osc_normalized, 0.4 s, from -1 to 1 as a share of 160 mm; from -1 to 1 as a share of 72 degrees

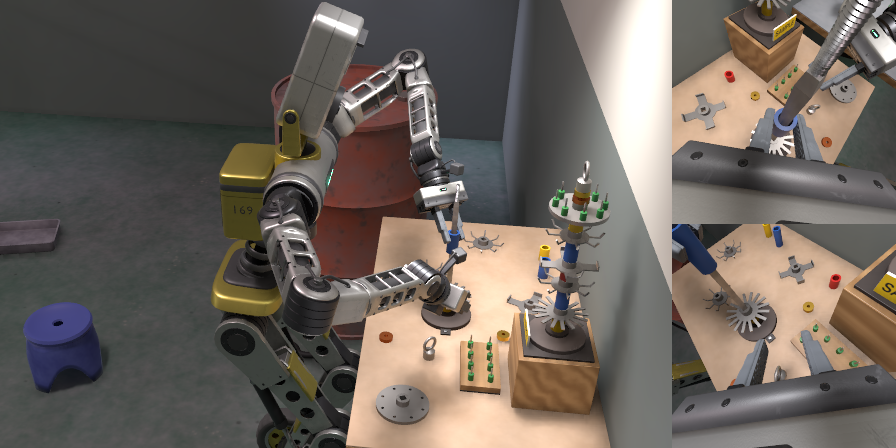R 406 -158 157, 36 63 -69, 87 -50 -1, 45. L 396 1 225, 37 -63 -68, -87 -50 0, 26. Base. Camera 339 -1601 1205, -11 85 -52, 99 14 1

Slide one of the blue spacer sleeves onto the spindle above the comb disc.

[0.000, 0.000, 0.000, 0.000, 0.000, 0.000, 0.18, 0.002, 0.000, -0.522, 0.000, 0.000, 0.000, 1.00, 0.000, 0.000, 0.000]
